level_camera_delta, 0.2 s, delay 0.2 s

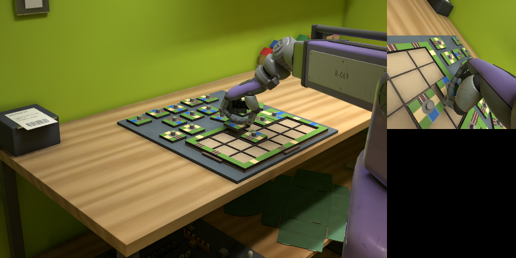R 133 481 1150, 0 100 0, -93 0 38, 0, tips 18 35 104, 19 58 104, 7 34 78, -8 30 72, -17 31 64. Camera 517, 2 40 92, 100 -4 0

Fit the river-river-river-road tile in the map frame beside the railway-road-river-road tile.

R503505498500500500500t500501498i500498499m500500501r500500498l501500500
